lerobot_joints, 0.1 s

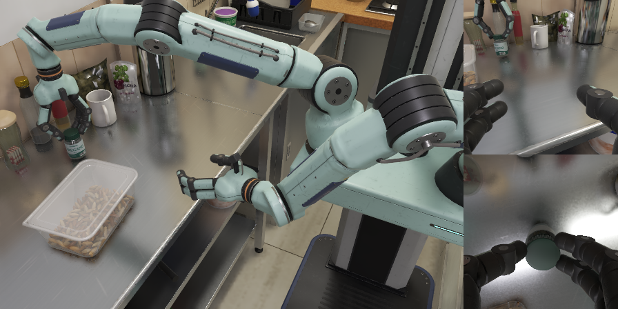R joints 47 48 -54 55 11 86 85, 284 -889 94, 0 1 -100, -95 31 1, 33, tips 0 -28 175, 15 26 177, -15 29 177. L joints -44 77 11 102 103 54 -101, 248 -473 81, -30 -92 -24, -95 31 0, 89, tips 0 56 177, 15 -55 178, -15 -55 178. Torso joints 529. Camera 954 -29 811, -69 -35 -63, -45 89 0
{"right_j1.pos": 46.9, "right_j2.pos": 47.6, "right_j3.pos": -53.6, "right_j4.pos": 54.9, "right_j5.pos": 10.8, "right_j6.pos": 85.7, "right_j7.pos": 85.2, "right_grip.pos": 21, "right_thumb_x.pos": 0.0, "right_thumb_y.pos": -27.6, "right_thumb_z.pos": 174.9, "right_index_x.pos": 15.2, "right_index_y.pos": 25.7, "right_index_z.pos": 177.3, "right_middle_x.pos": -15.2, "right_middle_y.pos": 29.2, "right_middle_z.pos": 177.2, "left_j1.pos": -43.5, "left_j2.pos": 77.2, "left_j3.pos": 11.1, "left_j4.pos": 101.5, "left_j5.pos": 103.4, "left_j6.pos": 54.4, "left_j7.pos": -101.4, "left_grip.pos": 58, "left_thumb_x.pos": 0.0, "left_thumb_y.pos": 56.4, "left_thumb_z.pos": 176.7, "left_index_x.pos": 15.2, "left_index_y.pos": -55.0, "left_index_z.pos": 178.2, "left_middle_x.pos": -15.2, "left_middle_y.pos": -55.0, "left_middle_z.pos": 178.3, "t1.pos": 528.6}

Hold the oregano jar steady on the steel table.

{"right_j1.pos": 48.2, "right_j2.pos": 48.8, "right_j3.pos": -53.1, "right_j4.pos": 52.6, "right_j5.pos": 11.4, "right_j6.pos": 85.9, "right_j7.pos": 85.4, "right_grip.pos": 12, "right_thumb_x.pos": 0.0, "right_thumb_y.pos": -7.2, "right_thumb_z.pos": 168.1, "right_index_x.pos": 15.2, "right_index_y.pos": 12.6, "right_index_z.pos": 173.6, "right_middle_x.pos": -15.2, "right_middle_y.pos": 10.1, "right_middle_z.pos": 171.3, "left_j1.pos": -43.5, "left_j2.pos": 77.2, "left_j3.pos": 11.1, "left_j4.pos": 101.5, "left_j5.pos": 103.2, "left_j6.pos": 54.4, "left_j7.pos": -101.3, "left_grip.pos": 59, "left_thumb_x.pos": 0.0, "left_thumb_y.pos": 56.7, "left_thumb_z.pos": 176.7, "left_index_x.pos": 15.2, "left_index_y.pos": -55.4, "left_index_z.pos": 178.2, "left_middle_x.pos": -15.2, "left_middle_y.pos": -55.4, "left_middle_z.pos": 178.3, "t1.pos": 528.7}
